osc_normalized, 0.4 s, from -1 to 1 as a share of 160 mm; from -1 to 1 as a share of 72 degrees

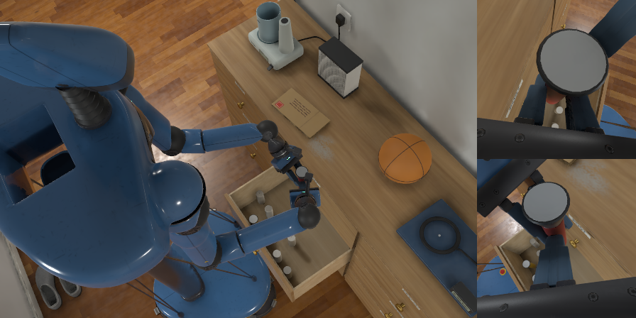R 447 -150 973, 36 62 -70, 87 -50 0, 0. L 464 -115 945, 12 -68 -72, -98 -18 0, 27. Camera 107 -639 2425, 13 44 -89, 84 -53 -14

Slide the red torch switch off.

[-0.079, -0.266, 0.040, 0.000, 0.000, 0.000, 0.99, -0.002, -0.039, 0.005, 0.000, 0.000, 0.000, 0.79]
